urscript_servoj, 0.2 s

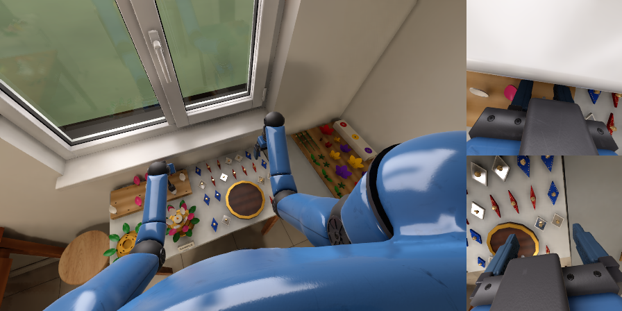R joints 16 18 90 0 -108 -16, 524 -341 964, 0 0 -100, 0 -100 0, 94. L joints -9 17 71 -6 -57 12, 642 146 873, 51 1 -86, 1 -100 0, 37. Torso joints 791. Base. Camera 98 -23 1705, 52 -18 -83, -33 -94 0
servoj([0.2752, 0.3153, 1.5767, -0.0002, -1.8922, -0.2752]) # right
rq_move(0) # right
servoj([-0.1584, 0.2887, 1.2325, -0.1077, -0.9974, 0.2063]) # left
rq_move(154) # left
set_torso([0.791])
set_base([0.000, 0.000, 0.0000])

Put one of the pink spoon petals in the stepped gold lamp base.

servoj([0.2751, 0.3160, 1.5753, -0.0002, -1.8918, -0.2751]) # right
servoj([-0.1578, 0.2877, 1.2334, -0.1078, -0.9980, 0.2086]) # left
